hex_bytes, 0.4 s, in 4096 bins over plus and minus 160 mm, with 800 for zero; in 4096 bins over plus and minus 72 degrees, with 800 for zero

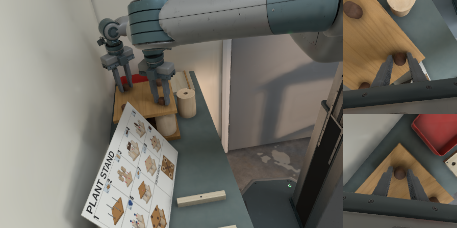R -271 589 945, 0 100 0, 74 0 68, 39. L -106 589 817, 0 100 0, 90 0 -44, 38. Base. Camera 768, -7 63 77, 99 12 0

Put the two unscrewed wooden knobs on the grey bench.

8008058067FF7FAD35B2B8058087FF7FC801D31B39800800800
